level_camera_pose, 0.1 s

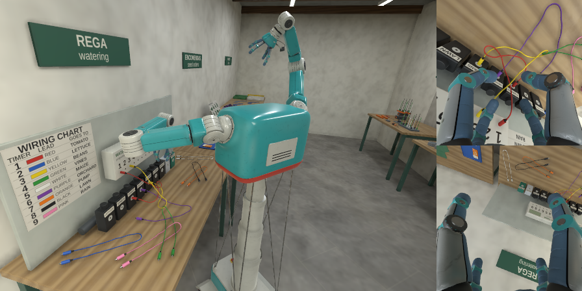R 221 -41 1333, -55 77 32, -64 -15 -75, 126, tips 0 -73 123, 72 0 123, 0 72 123, -72 0 123. L -286 510 1082, -13 99 -5, 94 10 -34, 50, tips 0 31 123, 31 0 123, 0 -32 123, -31 0 123. Base. Camera 777, 2 36 93, 100 -5 0
R555490583445577532436485425126t500500500i500500500m500500500r500500500 L428628520487599495594510466050t500500500i500500500m500500500r500500500 B500500500

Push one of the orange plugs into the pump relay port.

R556490584 L428627521487599494594510466050i501500500r499500500 B508502450
